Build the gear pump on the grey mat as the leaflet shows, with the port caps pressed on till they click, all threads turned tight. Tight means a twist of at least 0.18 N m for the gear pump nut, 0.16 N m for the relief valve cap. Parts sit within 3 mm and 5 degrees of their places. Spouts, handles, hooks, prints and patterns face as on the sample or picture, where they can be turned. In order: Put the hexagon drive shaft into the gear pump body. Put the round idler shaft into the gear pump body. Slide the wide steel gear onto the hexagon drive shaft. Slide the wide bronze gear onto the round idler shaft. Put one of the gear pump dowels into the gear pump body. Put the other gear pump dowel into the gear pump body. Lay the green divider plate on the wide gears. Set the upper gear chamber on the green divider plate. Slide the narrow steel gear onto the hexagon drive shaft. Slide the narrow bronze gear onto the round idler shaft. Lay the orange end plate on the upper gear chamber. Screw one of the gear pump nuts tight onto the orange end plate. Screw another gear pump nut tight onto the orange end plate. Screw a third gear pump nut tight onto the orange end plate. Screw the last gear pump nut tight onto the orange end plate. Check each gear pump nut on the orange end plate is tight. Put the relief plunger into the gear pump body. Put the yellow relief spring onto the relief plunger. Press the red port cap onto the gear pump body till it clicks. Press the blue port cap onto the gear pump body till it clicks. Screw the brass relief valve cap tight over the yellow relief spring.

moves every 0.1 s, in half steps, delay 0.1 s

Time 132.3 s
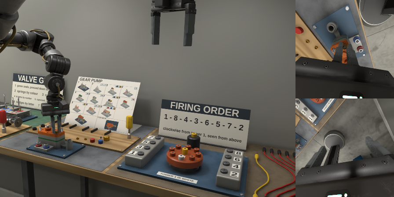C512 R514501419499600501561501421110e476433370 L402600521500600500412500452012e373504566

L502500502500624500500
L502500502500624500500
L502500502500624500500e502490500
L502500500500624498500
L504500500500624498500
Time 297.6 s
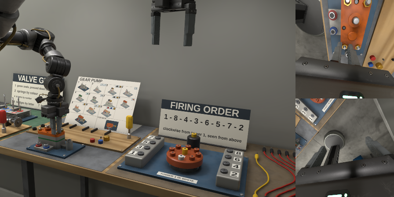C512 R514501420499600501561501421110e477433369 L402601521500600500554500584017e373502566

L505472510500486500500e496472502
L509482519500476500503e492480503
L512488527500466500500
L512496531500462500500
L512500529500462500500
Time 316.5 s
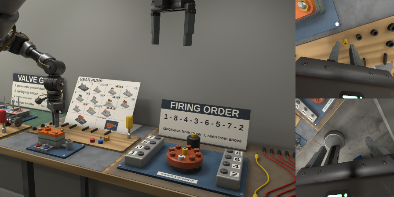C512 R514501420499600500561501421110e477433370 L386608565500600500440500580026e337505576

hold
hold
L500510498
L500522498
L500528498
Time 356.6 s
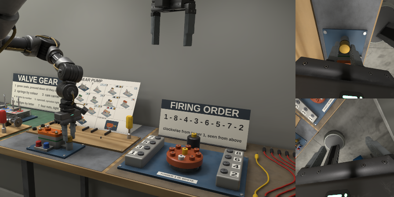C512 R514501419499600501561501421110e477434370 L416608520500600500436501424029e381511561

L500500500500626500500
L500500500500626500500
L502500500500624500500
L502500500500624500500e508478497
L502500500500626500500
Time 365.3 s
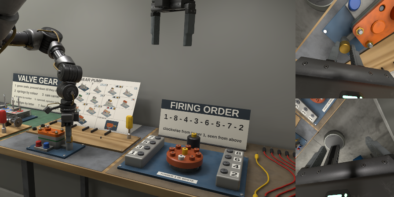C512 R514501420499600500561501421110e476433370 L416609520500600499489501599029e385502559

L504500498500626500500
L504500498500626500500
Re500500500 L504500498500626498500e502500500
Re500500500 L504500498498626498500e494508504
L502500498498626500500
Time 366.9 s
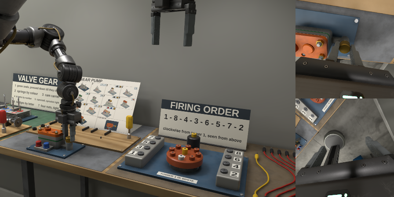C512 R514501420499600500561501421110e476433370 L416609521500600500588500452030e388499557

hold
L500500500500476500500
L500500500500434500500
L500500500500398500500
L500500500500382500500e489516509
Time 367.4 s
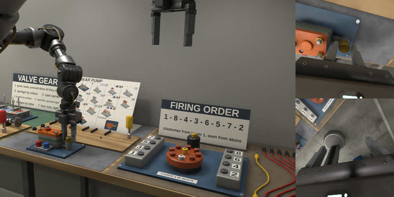C512 R514501419499600501561501421110e476433370 L416609520500600500594500467036e387500557

L500498500500378500500
L500500500500378500500
L500500500500378500500
L500500502500378500500e487514509
L498500500500378500500
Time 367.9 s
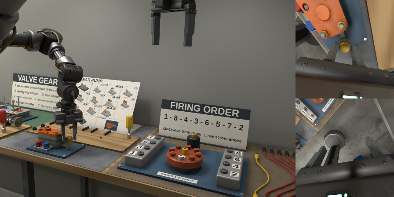C512 R514501419499600501561501421110e476433370 L416609520500600500581501558036e385504559

L500500500500378500500
L500500498500380500500
L500500500500380500500e492512505
L500500500502378500500
L500500502502378500500
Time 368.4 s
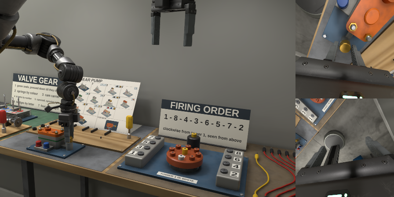C512 R514501420499600501561501421110e476433370 L416609520500600499496501600036e382508560

L500500500500378500500
L500500500500378500500
L498500500500402500500
L498500500500444500500
hold
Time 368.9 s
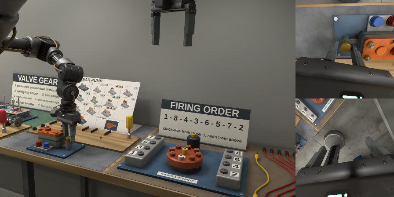C512 R514501420499600501561501421110e476434370 L416609520500600500416500555036e381512561

hold
L500500500500502500488
hold
hold
hold
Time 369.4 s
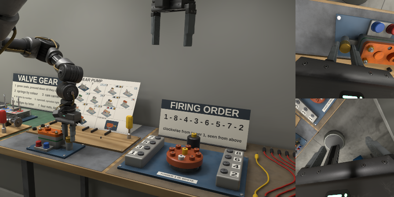C512 R514501419499600501561501421110e476434370 L416609520500600500412500548029e380513561

L502498498500522500490
L502498498500562500490e506484498
L502498498500596500490
L502498498500614500500
L502498498500616500500
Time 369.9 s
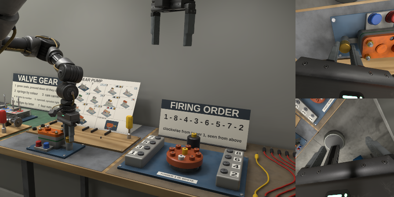C512 R514501420499600500561501421110e476433370 L416609520500600500432500573029e381511561

L502498498500614500500
L502498498500614500500e510482495
L502498498500616500500
L502498498500616500500e510478495
L502498498500616500500
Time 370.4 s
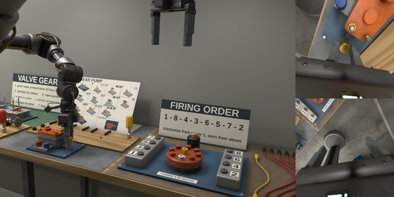C512 R514501420499600500561501421110e476433370 L416609520500600500518500598029e383508560

L502498498500592500500
L502498498500554500500
hold
hold
hold
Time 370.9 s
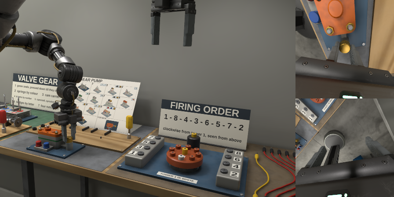C512 R514501420499600500561501421110e477433370 L416609520500600500571500570029e384505559

L502498498498512500500
L502498498498524500500
L502498498500532500500
L502498498500532500500
L502498498500534500500e506490496
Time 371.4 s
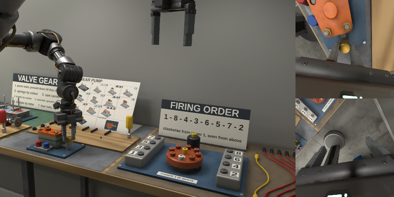C512 R514501420499600500561501421110e477433370 L416609520500600500579500561029e385505559

L502498498498534500500
L502498500498534500500
L500498500500534500500
L500498502500526500500
L500498502500520500500
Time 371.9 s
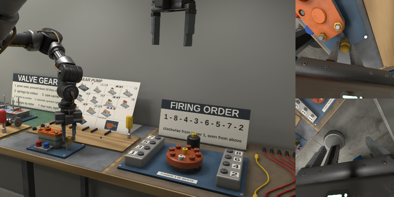C512 R514501419499600501561501421110e476433370 L416609520500600499592501540029e385503559

L500498502500514500500
L500498502500512500500
L502498502500512500500
L502498502500512500500
L502498502502514500500
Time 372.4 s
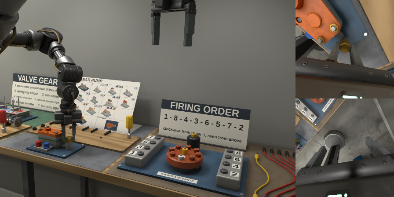C512 R514501419499600501561501421110e476433370 L416609520500600499596501526029e385503559

L502498502502514500500
L502498502500512500500
L502498502500512500500
L502498502500512500500
L502498502500512500500
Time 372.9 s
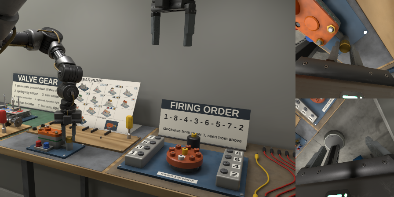C512 R514501419499600501561501421110e476433370 L416609520499600499598501517029e386503558

hold
L502498500500506498500
L500500500500498500500
hold
hold
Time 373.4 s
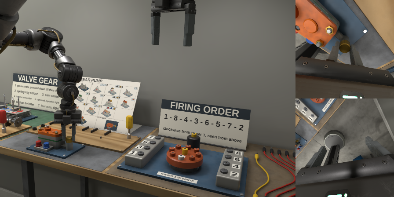C512 R514501420499600501561501421110e476433370 L416609520499600499599501513029e386502558

hold
hold
L500500500500500500515
hold
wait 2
L500494500
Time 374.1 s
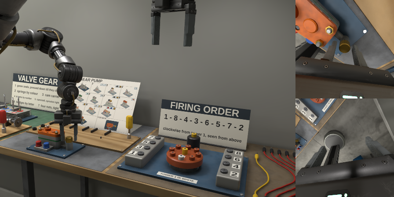C512 R514501420499600501561501421110e476433370 L416609520499600499599501513044e386502558

L500480500
L500456500
L498428498
L500404494
L503394484
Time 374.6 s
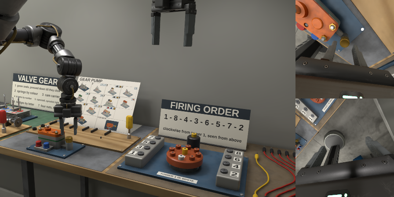C512 R514501420499600500561501421110e476433370 L416600520499600499599501513044e385497559

L505398466
L509414441e529428462
L512434421
L515458411
L515476417
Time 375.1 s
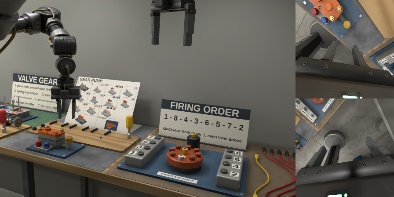C512 R514501420499600500561501421110e476433370 L418579508500600500599500513044e388480554

L511490437
L507496460
L503500482
hold
hold
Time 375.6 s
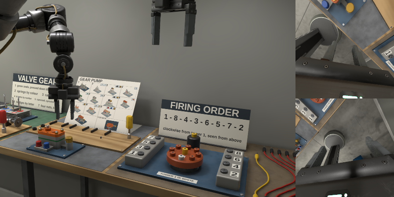C512 R514501419499600501561501421110e476433370 L420577497499600500599501513044e397478545

hold
hold
hold
hold
L498500500
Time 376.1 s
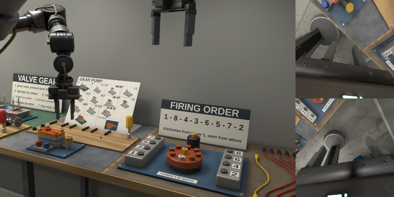C512 R514501419499600501561501421110e476433370 L420577497499600499599501513044e397478545

hold
hold
hold
hold
hold
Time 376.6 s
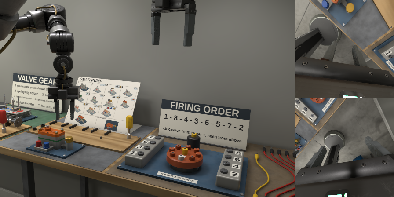C512 R514501420499600501561501421110e476433370 L420577497499600499599501513044e397478545

done
